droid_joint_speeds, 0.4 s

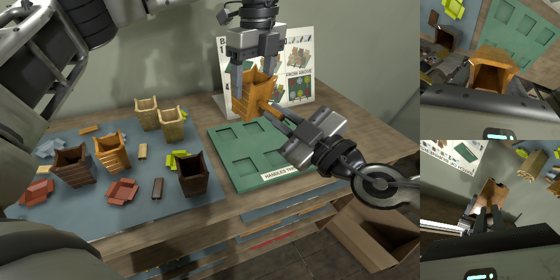R joints 91 34 -116 116 -48 -35 -88, 464 62 1095, 54 84 -1, -64 40 -66, 13. L joints 103 28 -90 75 -74 97 -74, 505 125 1115, -7 -10 -99, 83 -55 -1, 71. Torso joints 463. Base. Head 26 45. Camera 113 36 1339, 63 32 -71, 45 -90 0

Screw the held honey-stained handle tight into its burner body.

[-0.49, 0.14, 0.55, 0.00, 0.23, 0.30, 1.07, 1.00, 0.00, 0.00, 0.00, 0.00, 0.00, 0.00, 0.00, 0.45, 0.000, 0.000, 0.000, 0.000, 0.00, 0.00]
